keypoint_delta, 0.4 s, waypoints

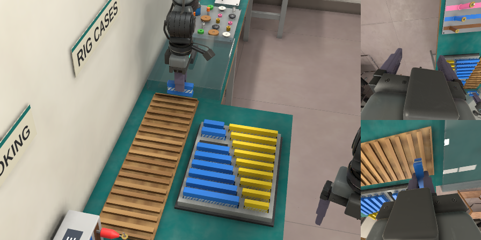R 8 861 1176, 0 100 0, 22 0 97, 17. L 320 725 546, 0 100 0, -88 0 48, 94. Base. Camera 953, 1 65 76, 100 -1 0

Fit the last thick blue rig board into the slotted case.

R570499357503501517495501484 L500500500 B500500500
